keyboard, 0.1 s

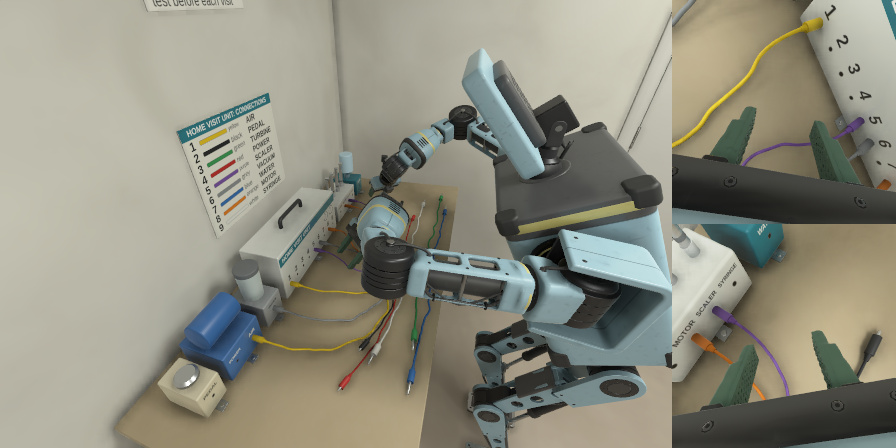R 123 630 1155, -23 77 60, 93 0 36, 56. L -22 628 741, -59 81 -3, -44 -29 85, 56. Base. Camera 729, -5 56 83, 100 9 0

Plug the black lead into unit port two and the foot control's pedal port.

R> d7 w2 e3 L> d1 f1 s18 k1 q4
